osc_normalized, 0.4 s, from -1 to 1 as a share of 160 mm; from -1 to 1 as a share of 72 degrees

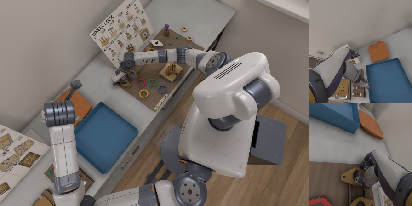R 603 -202 851, 0 0 -100, 71 70 0, 9, tips 17 30 106, 18 64 108, 6 44 73, -10 40 64, -22 40 57. L 586 145 1243, 0 0 -100, -100 0 0, 96, tips 15 12 123, 21 -106 124, 4 -106 125, -13 -107 122, -28 -104 102. Base. Camera 176 182 1880, 15 -30 -94, -94 -35 -3

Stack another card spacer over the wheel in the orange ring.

[-0.001, 0.002, 0.139, 0.000, 0.000, 0.000, 0.82, 0.000, 0.000, 0.000, 0.000, 0.000, 0.000, 0.000, 0.000, 0.000, 0.000, 0.000, 0.007, 0.000, 0.000, 0.000, 0.000, 0.000, 0.000, 0.000, 0.000, 0.000, -1.00, 0.000, 0.000, 0.000, 0.000, 0.000, 0.000, 0.000, 0.000, 0.000, 0.000, 0.000, 0.000, 0.000, 0.000, 0.000, 0.000, 0.000, 0.000]
